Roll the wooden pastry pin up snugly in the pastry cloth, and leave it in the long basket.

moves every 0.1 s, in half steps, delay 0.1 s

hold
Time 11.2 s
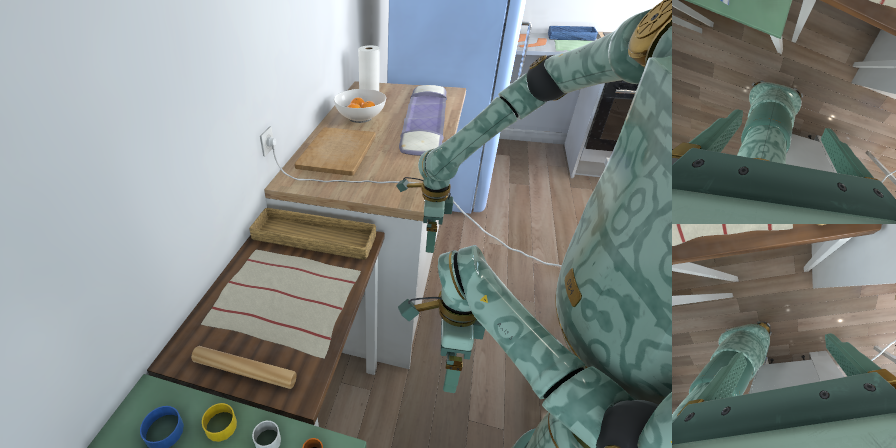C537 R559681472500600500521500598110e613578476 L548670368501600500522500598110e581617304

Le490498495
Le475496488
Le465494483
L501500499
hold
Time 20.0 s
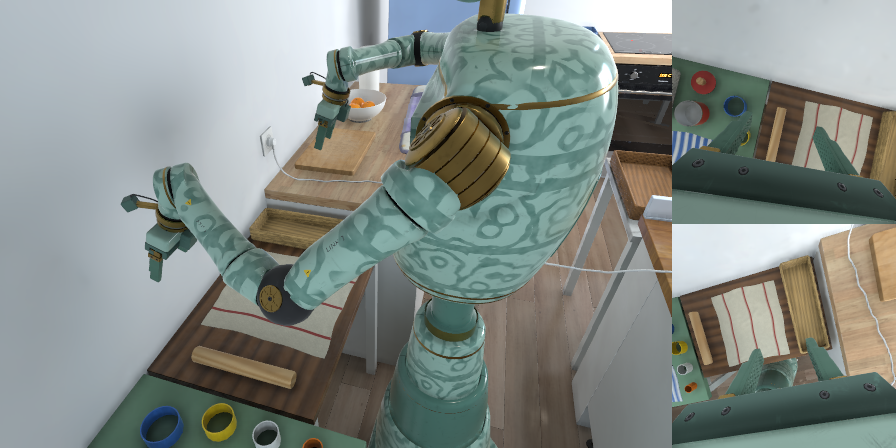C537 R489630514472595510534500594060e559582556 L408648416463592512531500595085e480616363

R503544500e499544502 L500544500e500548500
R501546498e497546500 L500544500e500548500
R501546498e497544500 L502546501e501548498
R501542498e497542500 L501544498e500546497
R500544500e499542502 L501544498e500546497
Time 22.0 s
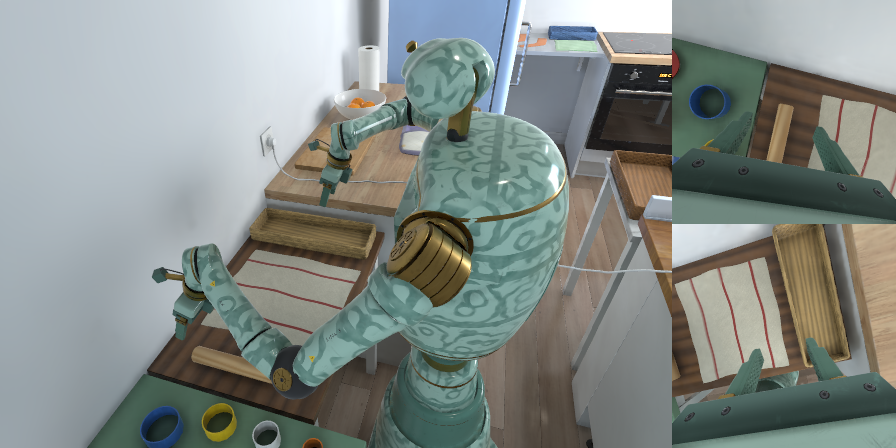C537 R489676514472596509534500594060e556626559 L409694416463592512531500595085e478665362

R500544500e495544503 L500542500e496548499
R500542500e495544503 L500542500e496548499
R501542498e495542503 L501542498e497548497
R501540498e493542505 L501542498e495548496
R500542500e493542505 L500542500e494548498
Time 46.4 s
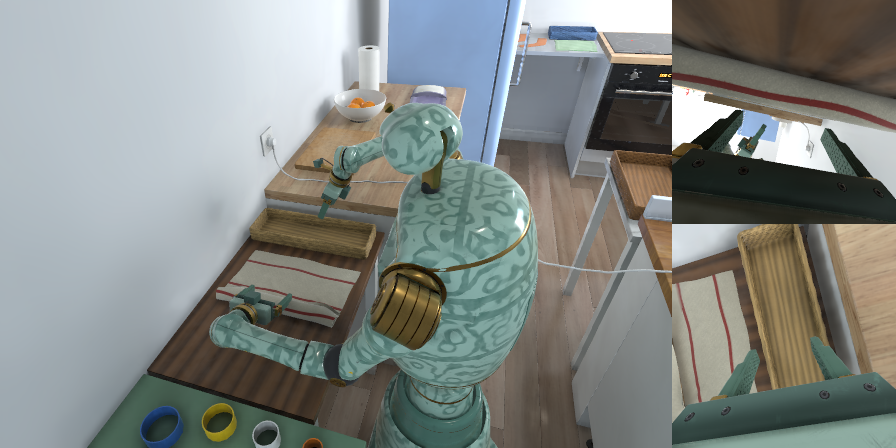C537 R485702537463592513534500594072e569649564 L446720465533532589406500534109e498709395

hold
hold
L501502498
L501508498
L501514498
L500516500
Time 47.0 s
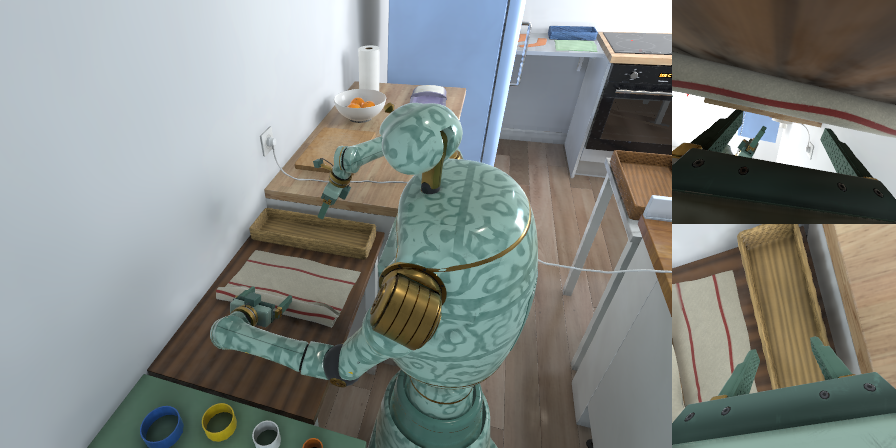C537 R485702537463592513534500594072e569649564 L446722465533533589406500535109e498709395

L498514499
L500512497
hold
hold
L502510504
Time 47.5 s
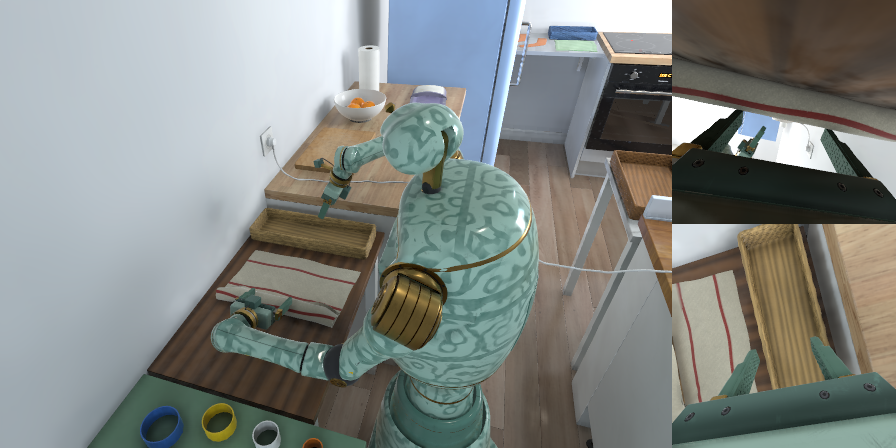C537 R485702537463592513534500594072e569649564 L446723465533531589406500534109e498709395

L505508515
L516510540e508498515
L524514565e508498512
L531520584e504498511
L534520592e501494517
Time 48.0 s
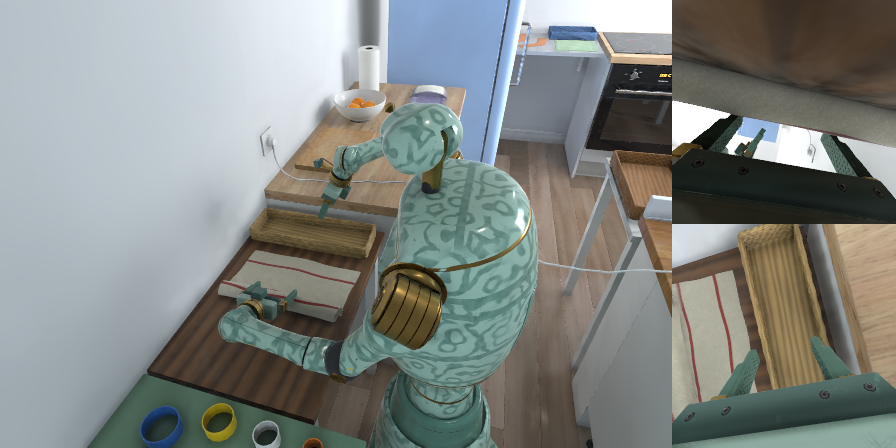C537 R485702537463592513534500594072e569649564 L449724473533531589406501535109e498709398

L534520587e499492520
L530518576e494490516
L521512552e494494508
L512504529e496496502
L507490514
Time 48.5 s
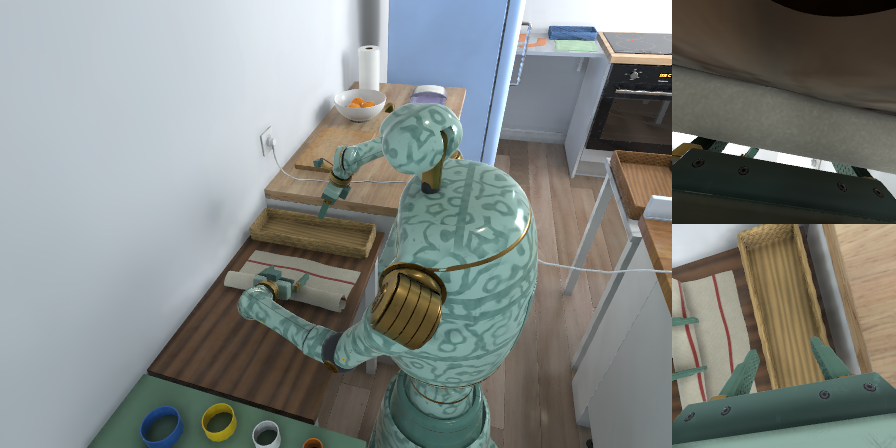C537 R485702537463592513534500594072e569649564 L457728494533533589406501534109e497706402

L505476507
L498466490
L489466470
L483474452
L481482445
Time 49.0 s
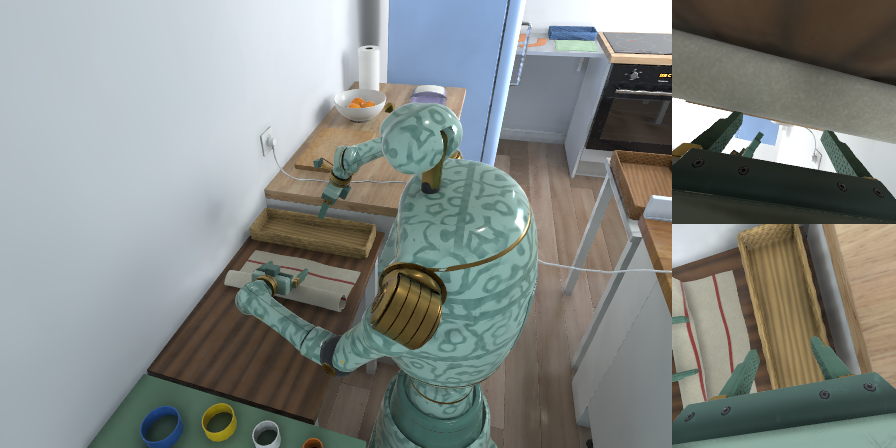C537 R485702537463592513534500594072e569649564 L456722492532533589406500534109e496707400

L483490449
L487496460
L493500478
hold
hold
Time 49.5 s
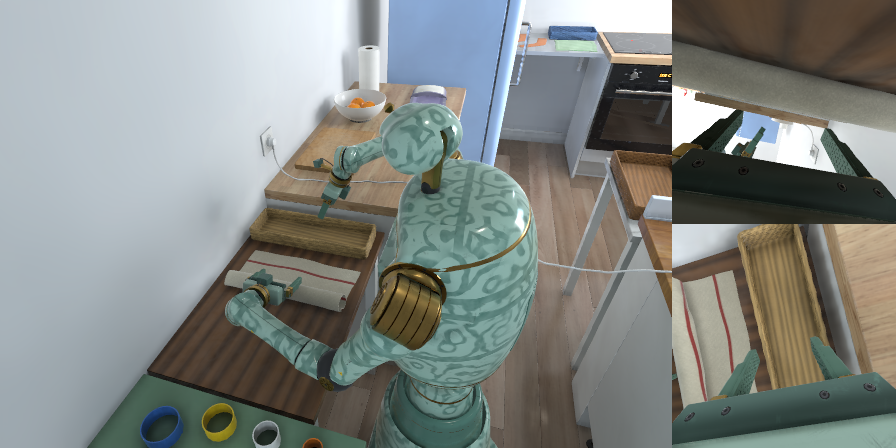C537 R485702537463592513534500594072e569649564 L452720481532533589406500534109e494709392

hold
L500508497
L498518496
L502520501
L505516512
L514514533
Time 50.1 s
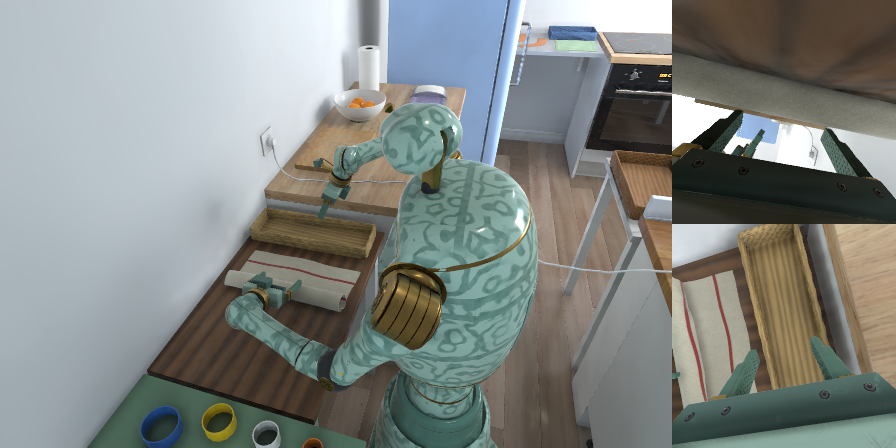C537 R485702537463592513534500594072e569649564 L452722481532533589406500534109e494709392

L520514554
L526516572e513488553
L531516581e507484551
L530516576e499482538
L526514565500500500500e491482526
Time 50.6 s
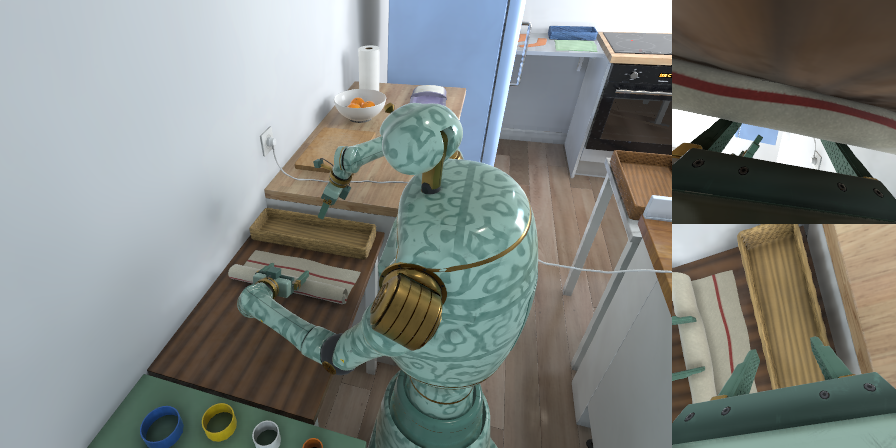C537 R485702537463592513534500594072e569649564 L457725493533532589406501534109e496706402

L518508544e491488516
L510500525e494494508
L507488514e496498502
R501498498 L503474508
L497466492
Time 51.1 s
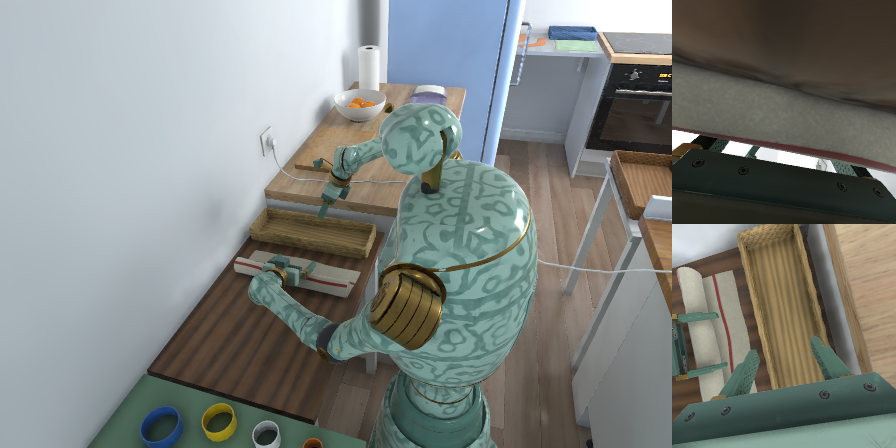C537 R485702537463592513534500594072e569649564 L461727506533533589406501535109e494703406

L491466474
L485474456
L483484449
L483492452
L487498463
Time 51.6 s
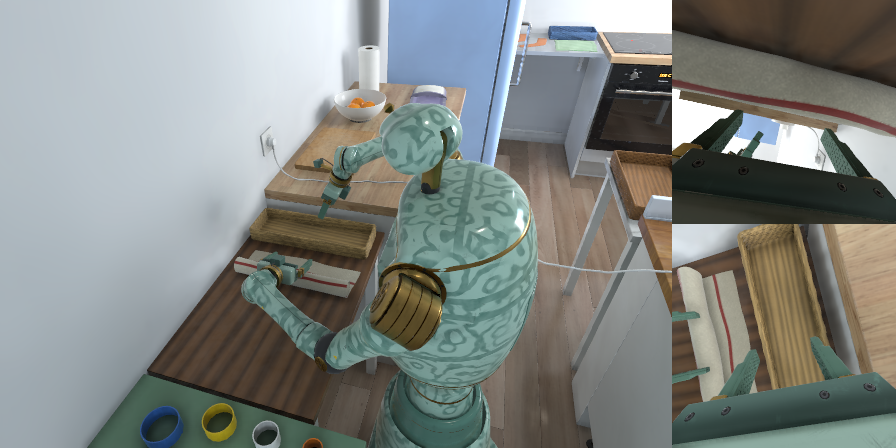C537 R485702537463592513534500594072e569649564 L459720499532533589406500534109e493705399

L494500479
L499500492500500500500
hold
L500500500
L500502500
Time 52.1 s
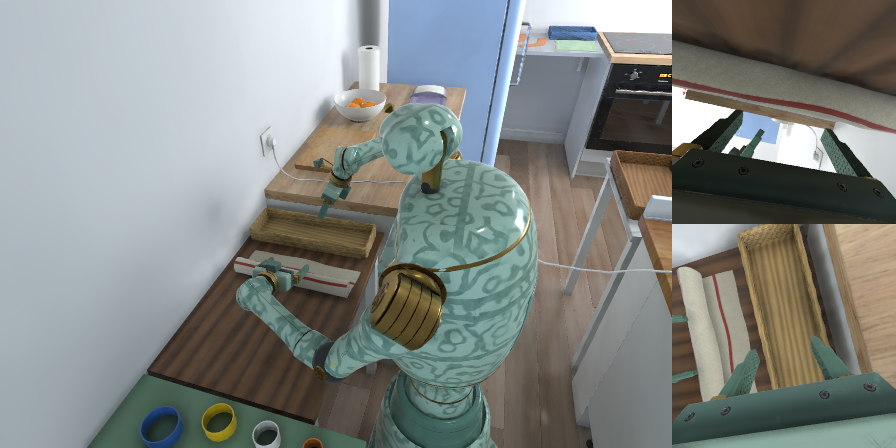C537 R485702537463592513534500594072e569649564 L457719494532533589406500534109e492707396

L500508497
L500516497
L503520503
L507518514
L513514534
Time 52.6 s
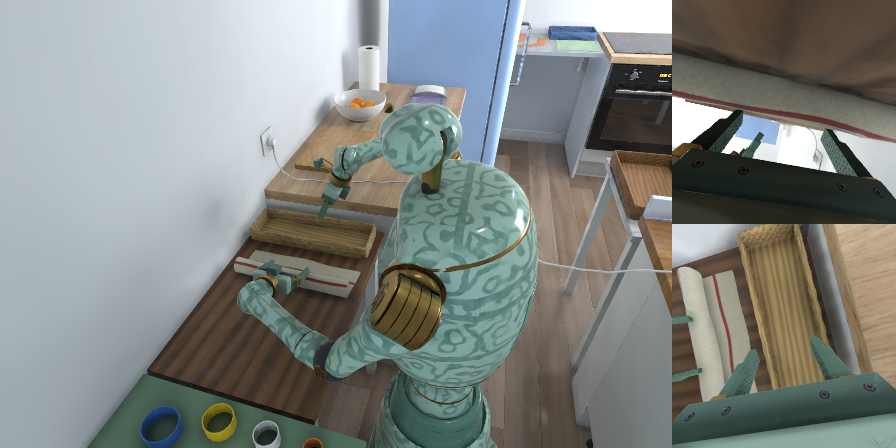C537 R485702537463592513534500594072e569649564 L457723494533532589406500534109e492707396

L520510557
L529514574
L532516583e497470553
L530514578e486466544
L525512566e486468541
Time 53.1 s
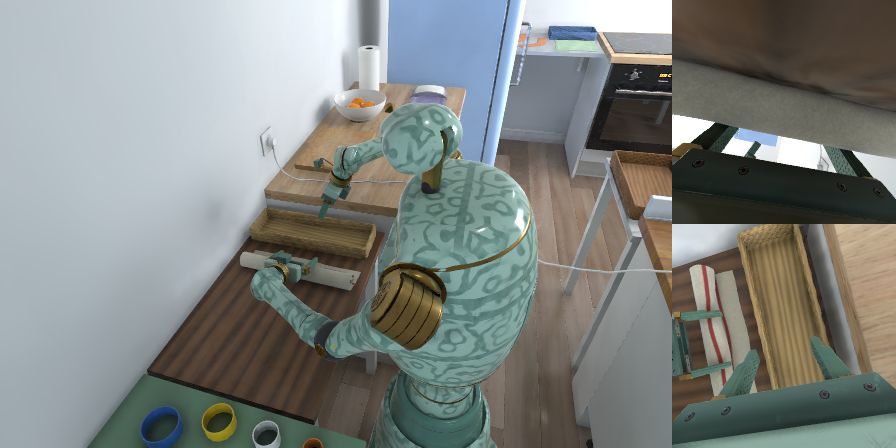C537 R485702537463592513534500594072e569649564 L462726509533532589406501534109e493702407

L518506544e491476529
L509500526e493486515
L505484515e490492502
L503474508
L496466489
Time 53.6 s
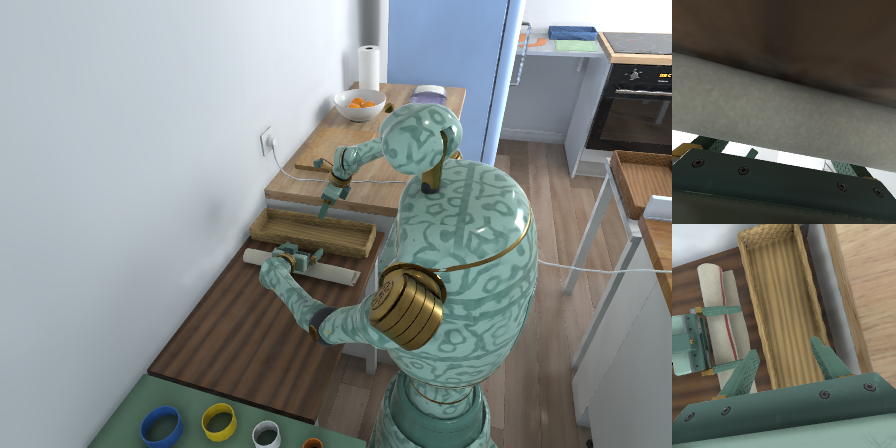C537 R485702537463592513534500594072e569649564 L466726520532533589406500534109e490696413

L491466471
L484474455
L482484448
L483492452
L488498461
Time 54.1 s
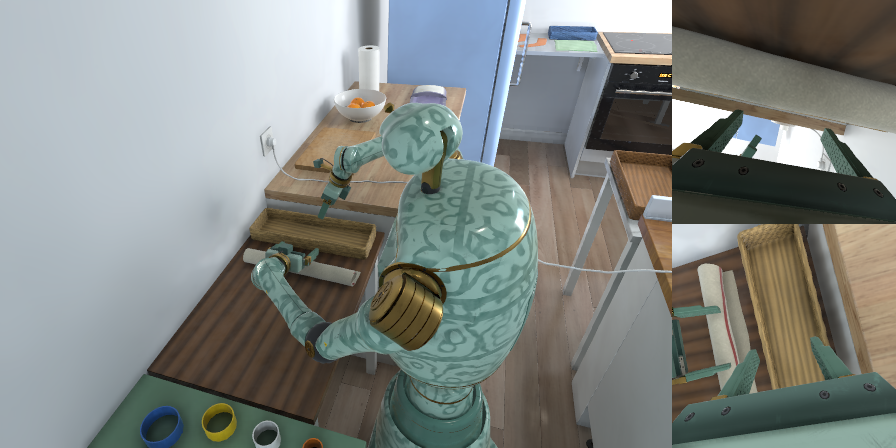C537 R485702537463592513534500594072e569649564 L463719511532533589406500534109e488700404

L494500476
hold
hold
hold
L495508488
L493518478
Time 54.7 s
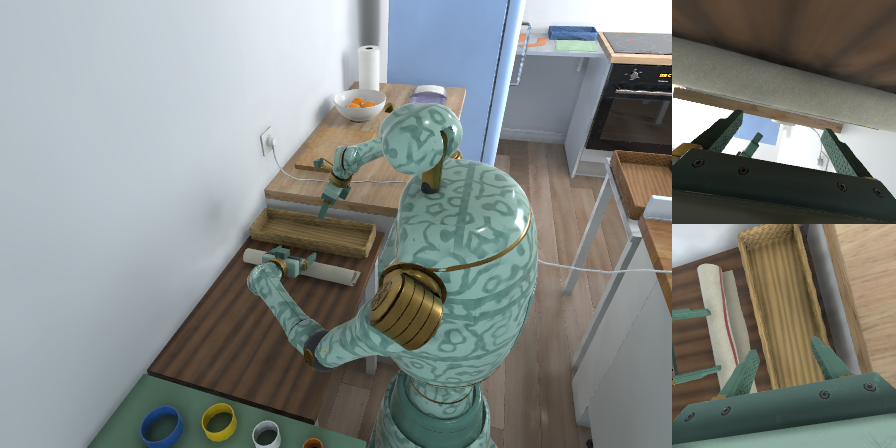C537 R485702537463592513534500594072e569649564 L462719507532533589406500534109e487702400

L495522485
L503516503
L512510526
L518506544
L521510555
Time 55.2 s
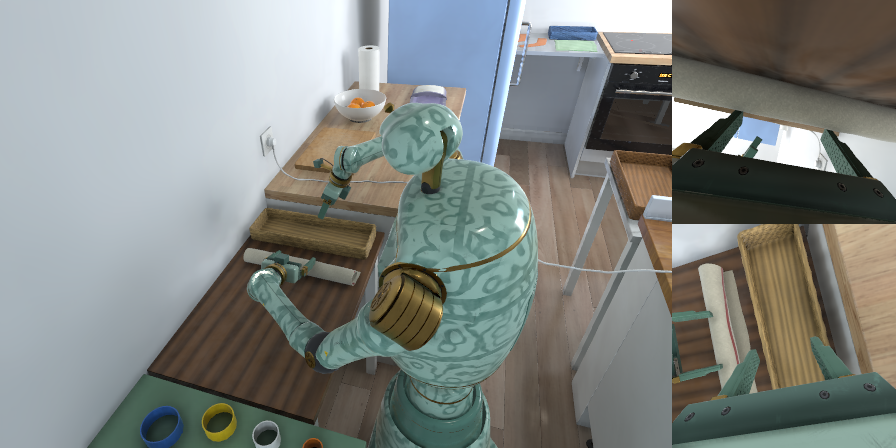C537 R485702537463592513534500594072e569649564 L461723506532532589406500534109e488702400

L523512559
L523512559
L520514554
L515512541
L509508526500500500500
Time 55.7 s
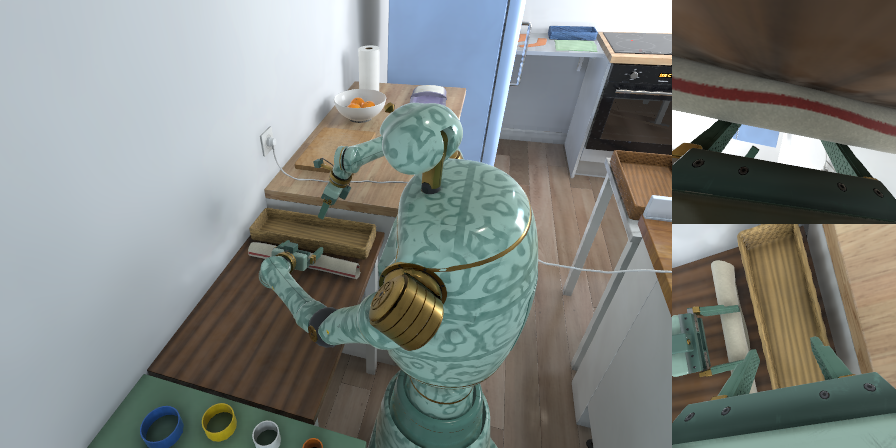C537 R485702537463592513534500594072e569649564 L467725521533532589406500534109e490696414

hold
L500504503
hold
hold
L500500500
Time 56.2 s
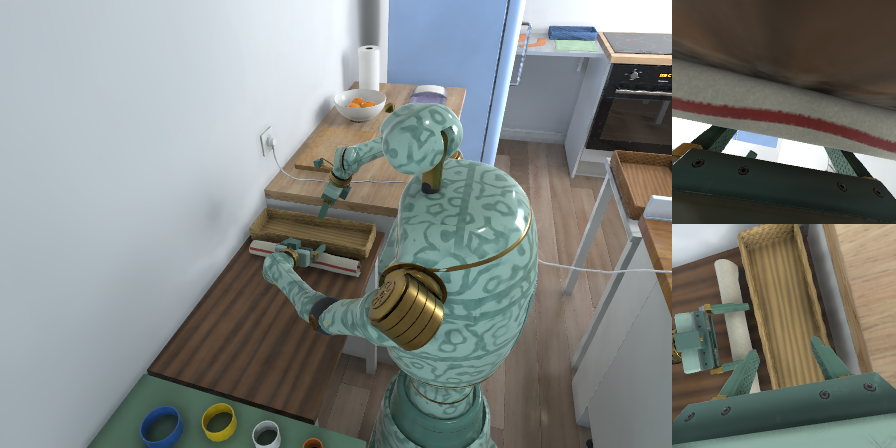C537 R485702537463592513534500594072e569649564 L468726525533532589406500534109e490693417

L500494500
L502484504e491500492
L503476505e487498491
R497502495 L500476497e486502486
R492506488503500500500 L495478485e487508476
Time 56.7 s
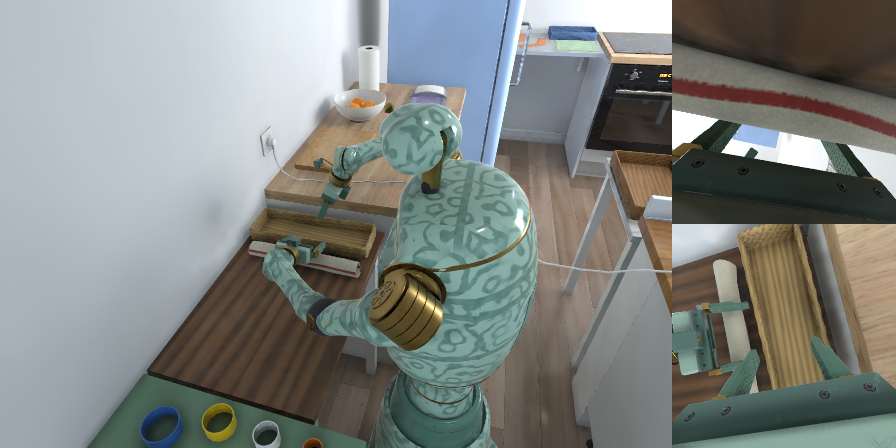C537 R485702537463592513534500594072e569649564 L468723526532533589406500534109e489693416

R483514477504500498500 L487474463
R473520470504500498500 L480466441
R466528460507502498500 L471464417
R462532455508502497500 L465468402
R459532449508500497500 L460478390
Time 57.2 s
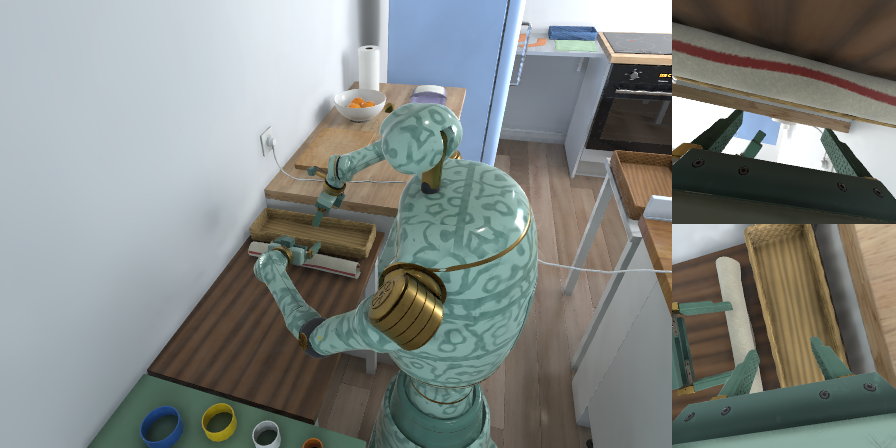C537 R480706531464592516534497594072e559654563 L464716514532533589406500534109e484698403

R459532449507500498500 L457486387
R458534451508500499500 L455492386
R461534453510500498500 L457496387500502500500
R465528457507500498500 L457498393
R470522464504500498500 L462498402
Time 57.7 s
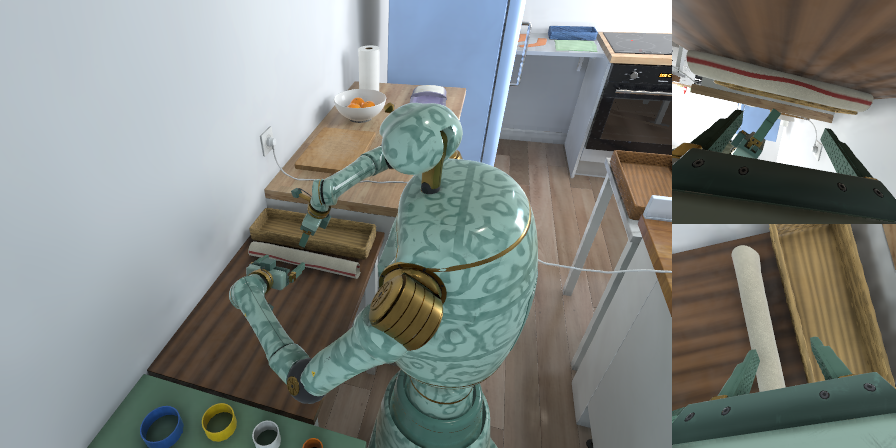C537 R469715519467591524535488593072e539663556 L453712485532533589406500534109e479702379

R481516476504500498500 L470498427
R487510484 L481498452
L491500477
hold
hold
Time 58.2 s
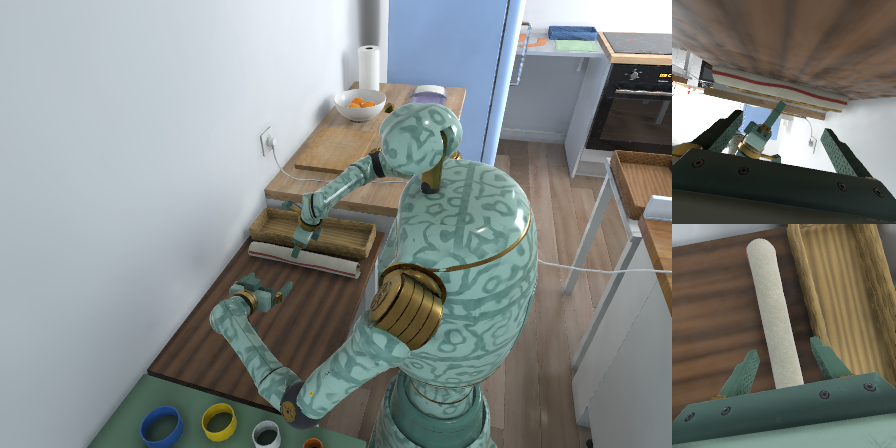C537 R464719513468591526535485593072e531666551 L447712469532532589406500534109e477701366

hold
R500512494
R498528490500498500497
R500546494
R502558501
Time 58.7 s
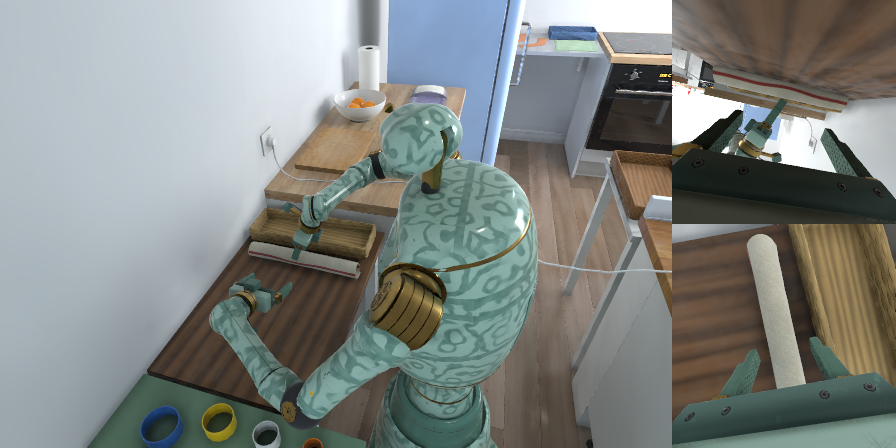C537 R464722512468591526534485593069e530668550 L447712469533532589406500534109e477701366

R503550505
R503532503
R502514501
hold
hold
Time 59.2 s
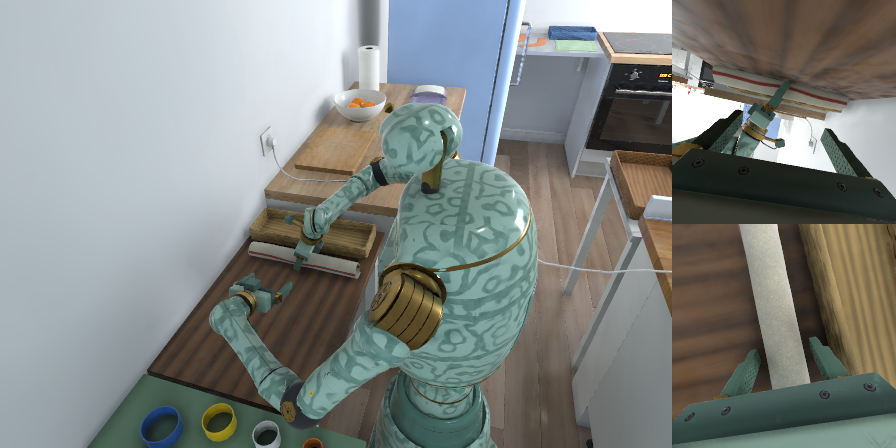C537 R464733512468591526534485593069e532673549 L446712469533532589406500534109e477701366

R501498498500500500460
R501498498500500500460
R500498500500500500460
R500498500500500500490
R500498500500500500490
R500498500500500500490
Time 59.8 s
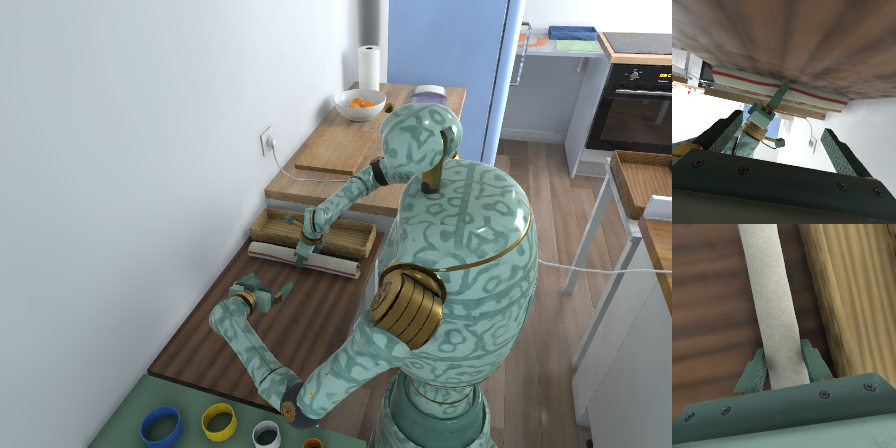C537 R464733512468591526534485593046e532673549 L447712469533532589406500534109e477701367

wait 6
R501498498
hold
hold
R503482500
R503464500
R502436504
R504414508
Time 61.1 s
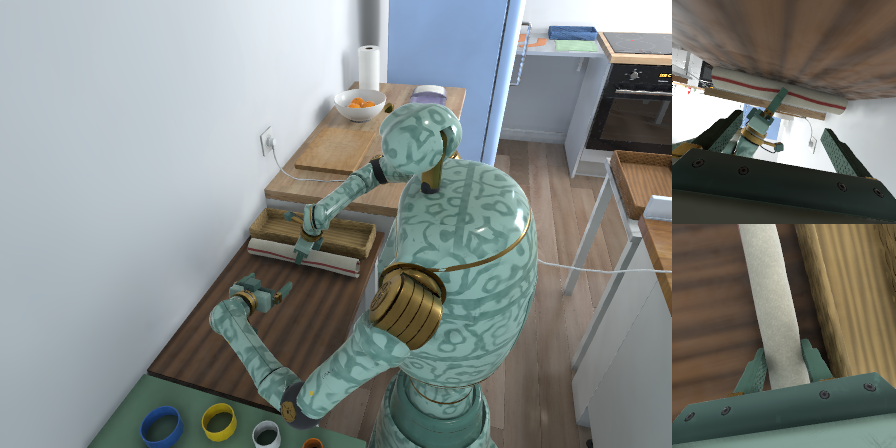C537 R464728512468591526534485593046e532671549 L446712469533532589406500534109e477701367

R506410521497500503500
R510420537493498505500
R513442561488496505500
R517460582482496506500
R519480595485496505500
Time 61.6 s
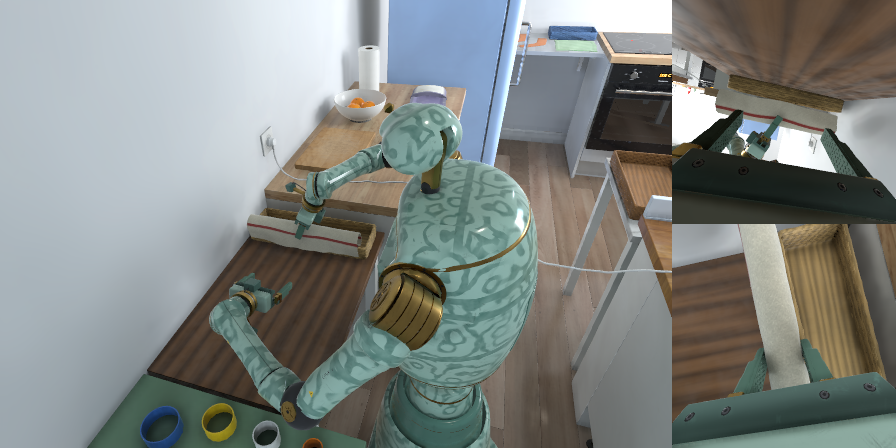C537 R466709523465592519532493594046e539661557 L446712469533532589406500534109e477701367

R519494598489498504500
R521506596
R520512591499500502500
R514512570
R509508545
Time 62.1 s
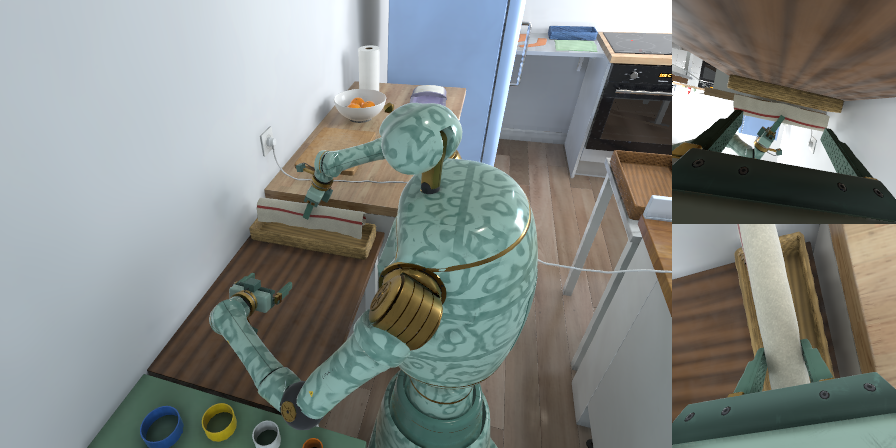C537 R470709545463592512531500595046e559656563 L446712469533532589406500534109e477701366

R506502521
hold
hold
hold
hold
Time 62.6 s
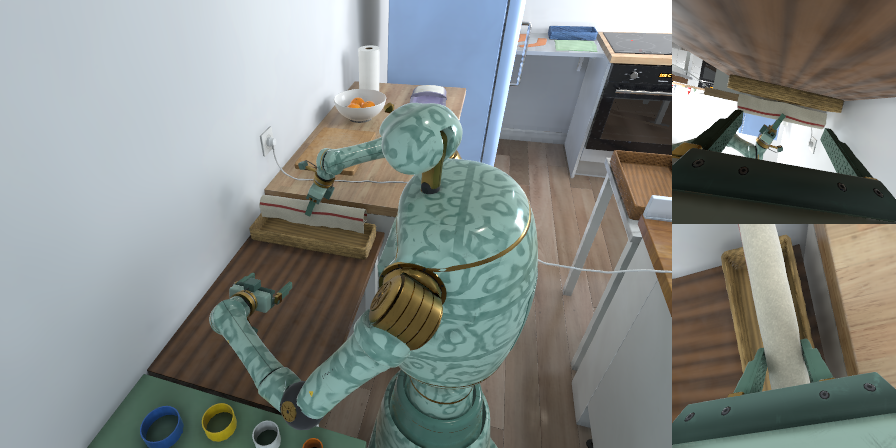C537 R472711551463592512531500595046e562655563 L446712469533532589406500534109e477701366

hold
hold
hold
hold
hold
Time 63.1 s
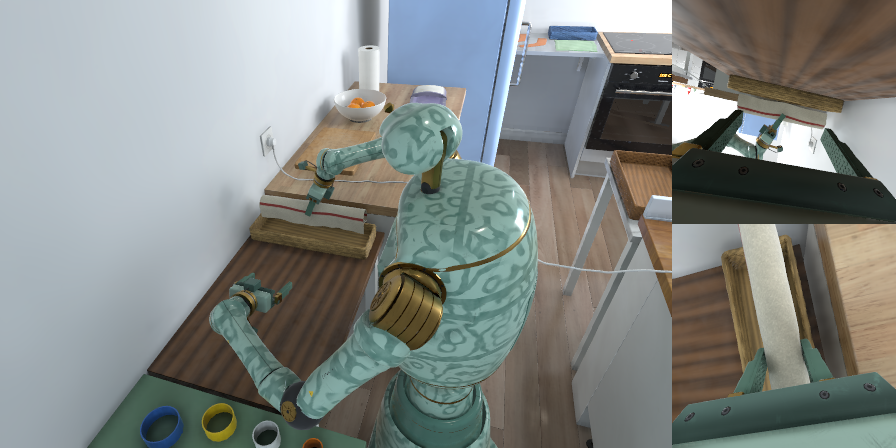C537 R472711551463592512531500595046e562655563 L446712469533532589406500534109e477701367

hold
hold
hold
hold
hold
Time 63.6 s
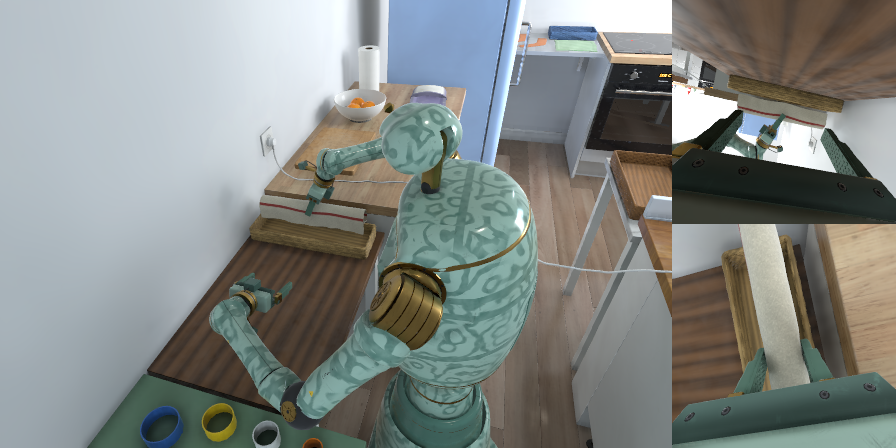C537 R472711551463592512531500595046e562655563 L446712469533532589406500534109e477701367

hold
hold
hold
hold
hold
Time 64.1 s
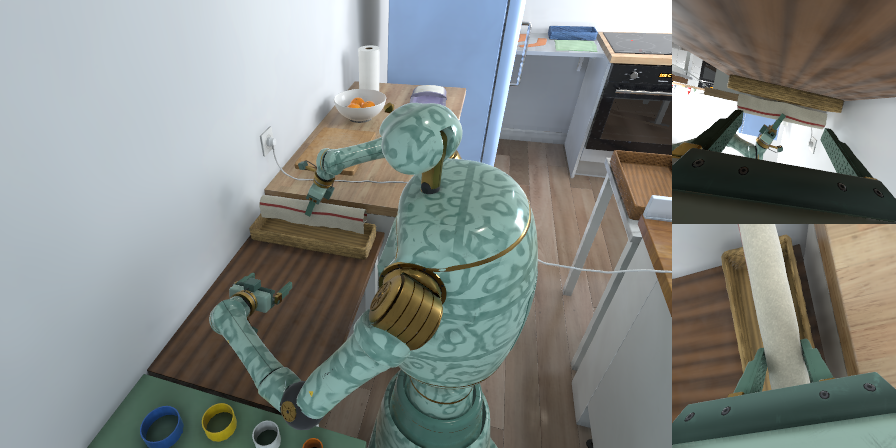C537 R472711551463592512531500595046e562655563 L446712469533532589406500534109e477701367

hold
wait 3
R500508500
R500520500
R501538498
R501550498
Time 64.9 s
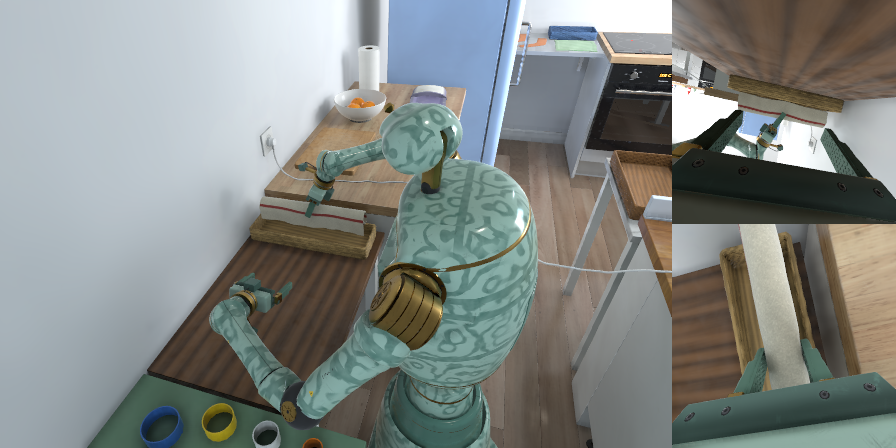C537 R471713552463592512531500595046e562656563 L446712469533532589406500534109e477701367

R501556496e495516496
R498552493e488514495
R496538486
R494528479
R494518476
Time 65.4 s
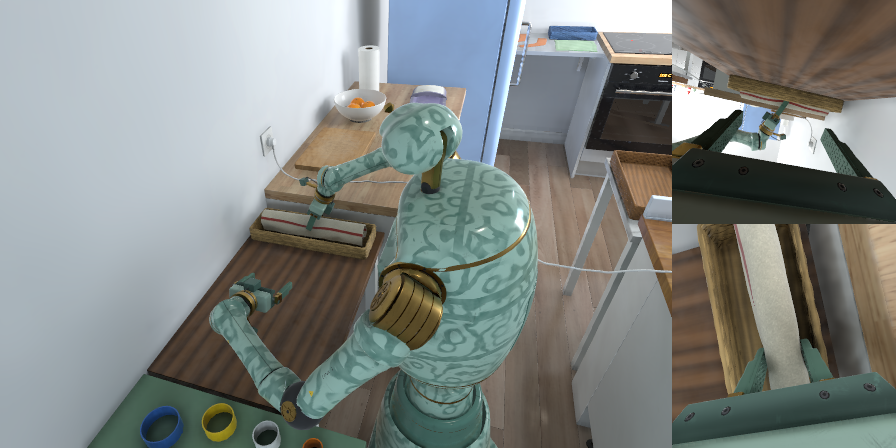C537 R471727550463592512531500595046e560661562 L446712469533532589406500534109e477701366

R494514476
R497510479
R497508485
R498504490
R498504493500500500511
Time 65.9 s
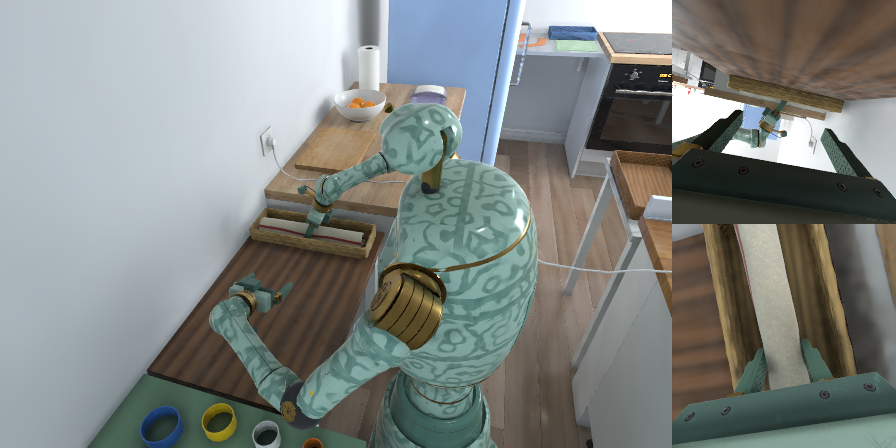C537 R469731545463592512531500595046e557664561 L446712469533532589406500534109e478701367

hold
hold
hold
hold
hold
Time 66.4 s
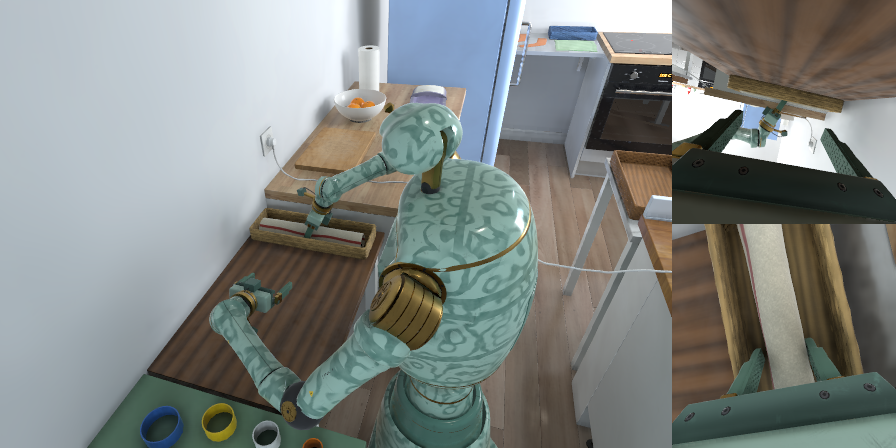C537 R469732544463592512531500595057e556664560 L447712469533532589406500534109e478701367

hold
R503496503
R503494505
R505486510
R507474511
R512450508
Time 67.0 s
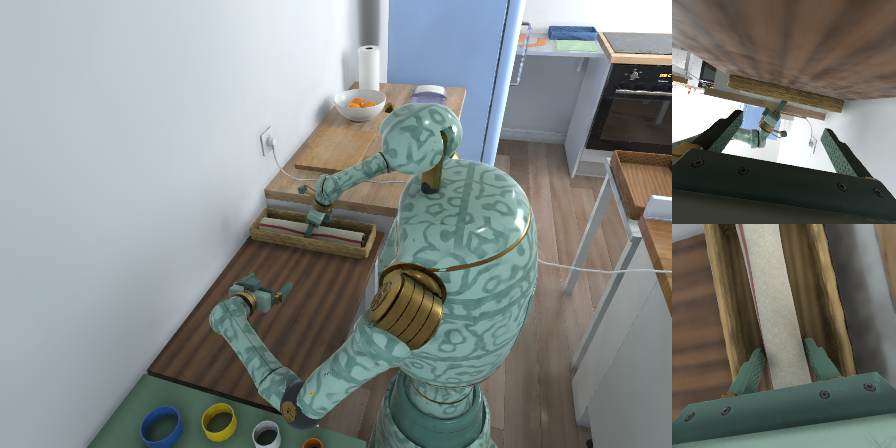C537 R470730545463592512531500595057e557664561 L446712469533532589406500534109e478701367

R516430500
R522416493
R529412488
R536410483
R540412481
